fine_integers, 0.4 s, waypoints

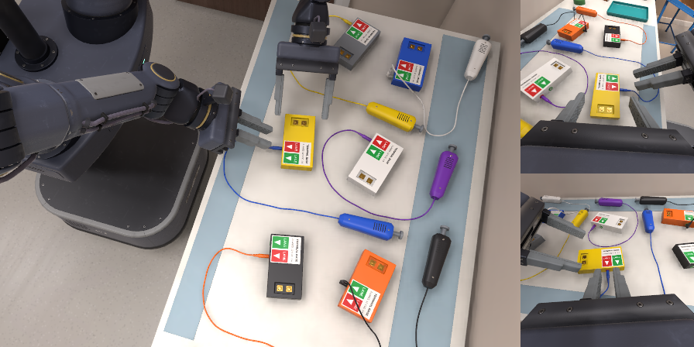R 499 -80 858, 79 15 -59, 19 -98 0, 20. L 553 -10 862, 14 -77 -62, -98 -18 0, 77. Base. Camera 589 -433 1626, -9 34 -94, 96 28 1
49928,-7963,85802,-27178,-2545,-13767,1980,55306,-989,86191,18621,-15444,8930,7739,0,0,0

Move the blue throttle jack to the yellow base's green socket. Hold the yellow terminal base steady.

51689,-7606,81681,-27164,-2547,-13785,1980,55500,-1703,82017,18619,-15452,8947,7739,6,3,0
